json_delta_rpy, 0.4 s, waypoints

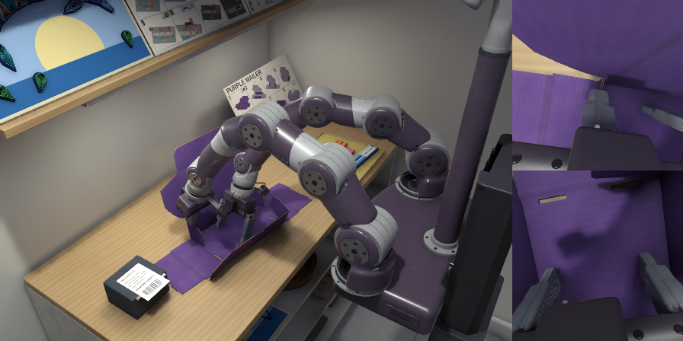R 511 78 19, 6 35 -94, 99 -15 0, 94. L 589 167 91, 36 -6 -93, -16 -99 0, 0. Base. Camera -179 894 962, 49 -67 -56, -82 -57 -3

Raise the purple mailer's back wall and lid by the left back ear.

{"right": {"position": {"x": -1.2, "y": -1.1, "z": -9.8}, "rotation": {"roll": -0.4, "pitch": -0.3, "yaw": 0.1}}, "left": {"position": {"x": -15.5, "y": 2.4, "z": -11.0}, "rotation": {"roll": 0.0, "pitch": 0.7, "yaw": 0.0}}}
